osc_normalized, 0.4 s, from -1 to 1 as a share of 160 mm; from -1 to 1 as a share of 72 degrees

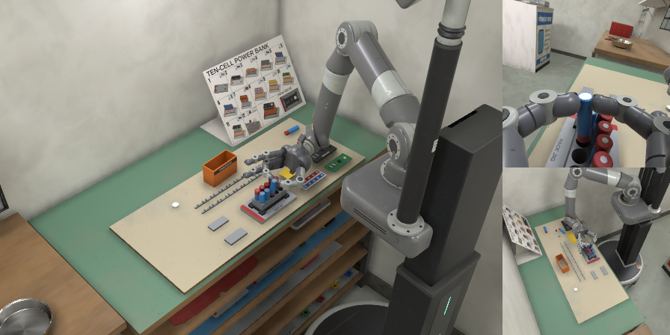R 409 181 124, -28 96 -4, 95 28 15, 10, tips 0 -19 157, 30 95 177, 0 15 160, -30 95 176. Base. Camera -597 1073 1278, 61 -48 -63, -63 -78 0

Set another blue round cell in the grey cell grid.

[0.011, 0.005, -0.039, -0.007, 0.013, -0.005, 1.00, 0.000, 0.000, 0.000, 0.000, 0.000, 0.000, 0.000, 0.000, 0.000, 0.000, 0.000, 0.000, 0.000, 0.000, 0.000]
